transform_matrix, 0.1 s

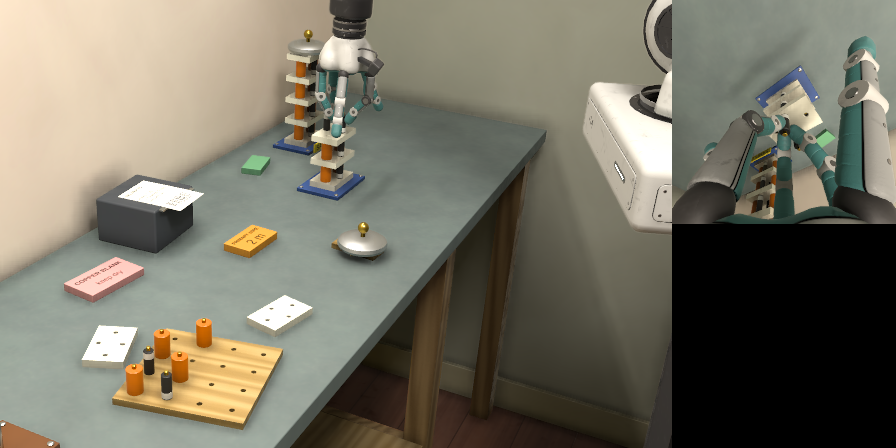R 518 -472 142, 1 1 -100, 94 -35 1, 6, tips 0 -11 146, 100 -32 140, 7 10 146, -6 9 146, -95 -31 143. Camera 437 1116 673, 5 -90 -43, -100 -8 5
matrix: 0.354 0.935 0.013 0.518 0.935 -0.354 0.011 -0.472 0.015 0.008 -1.000 0.142; gripper: 0.006; thumb: 0.000 -0.011 0.146; index: 0.100 -0.032 0.140; middle: 0.007 0.010 0.146; ring: -0.006 0.009 0.146; little: -0.095 -0.031 0.143

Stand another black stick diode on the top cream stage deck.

matrix: 0.354 0.935 0.011 0.518 0.935 -0.354 0.012 -0.471 0.015 0.006 -1.000 0.136; gripper: 0.013; thumb: 0.000 0.015 0.126; middle: -0.009 -0.010 0.128; ring: 0.008 -0.012 0.129; little: -0.100 -0.032 0.139
